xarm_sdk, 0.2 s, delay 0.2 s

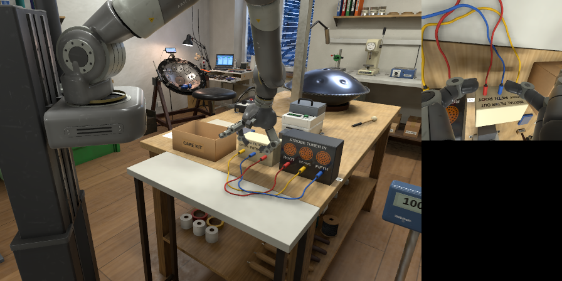R 536 186 118, -5 23 -97, -66 72 20, 44, tips 0 -35 158, 30 122 159, 0 32 160, -30 124 158. Base. Camera 172 -726 522, 20 91 -36, 98 -22 0
arm.set_servo_cartesian([536.4, 185.5, 117.6, 168.1, 6.5, -139.1])
arm.set_gripper_position(246)
arm.move_thumb(0.0, -34.9, 158.3)
arm.move_index(30.3, 122.3, 159.2)
arm.move_middle(0.0, 32.4, 160.2)
arm.move_ring(-30.3, 123.7, 158.0)
base.move(0.0, 0.0, 0.0)

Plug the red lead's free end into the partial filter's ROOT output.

arm.set_servo_cartesian([504.3, 161.4, 158.0, 175.4, 1.0, -141.9])
arm.set_gripper_position(256)
arm.move_thumb(0.0, -36.1, 158.8)
arm.move_index(30.3, 125.6, 156.4)
arm.move_middle(0.0, 32.8, 160.0)
arm.move_ring(-30.3, 123.8, 158.0)
base.move(0.3, 0.0, 0.0)
